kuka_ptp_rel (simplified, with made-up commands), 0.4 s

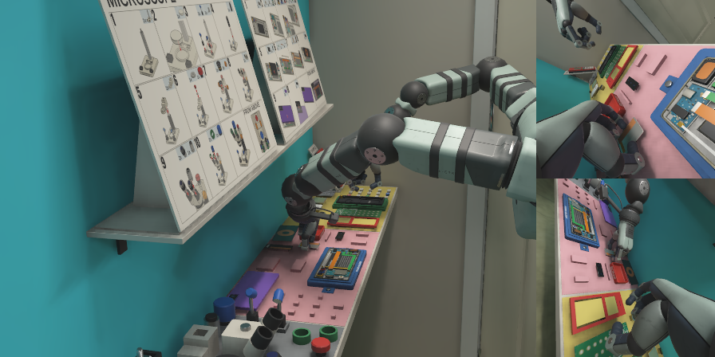R joints 136 69 42 117 43 -5 -78, 472 -275 86, 0 0 -100, 81 58 0, 18, tips 13 18 91, 14 61 91, 5 36 62, -8 34 55. L joints 105 -5 33 60 -7 -33 -77, 572 -84 3, 10 -2 -99, -1 100 -2, 13, tips 14 -21 90, 14 -56 91, 5 -37 60, -8 -34 53. Torso joints 669. Base. Camera 210 1266 591, 31 -91 -28, -95 -31 -5

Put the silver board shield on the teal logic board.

R: PTP_REL {A1 0.05, A2 -0.02, A3 0.02, A4 0.12, A5 0.05, A6 0.08, A7 0.10}
L: PTP_REL {A1 5.98, A2 4.35, A3 -0.42, A4 10.00, A5 -0.92, A6 2.24, A7 -0.06}
L: GRIP(0.0)
L: SET_thumb({thumb_x 1.0, thumb_y -2.2, thumb_z -0.6})
L: SET_index({index_x 1.2, index_y 1.8, index_z -0.6})
L: SET_middle({middle_x 0.0, middle_y -0.1, middle_z -3.4})
L: SET_ring({ring_x -1.0, ring_y -0.1, ring_z -1.4})
